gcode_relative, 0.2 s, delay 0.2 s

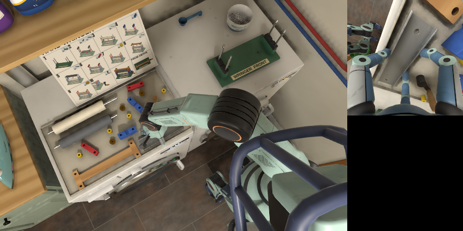R 388 289 25, -1 0 -100, 100 0 -1, 69, tips 0 -43 147, 37 22 147, -34 22 147. Base. Camera 133 353 1125, 25 -14 -96, -50 -86 0

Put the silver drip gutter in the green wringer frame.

G91 G1 X0.6 Y-1.4 Z3.8 A0.0 B0.0 C0.0 S7.3
M100 (thumb) 0.0 12.7 -4.8
M100 (index) -12.4 -7.9 -6.4
M100 (middle) 13.4 -8.6 -6.8
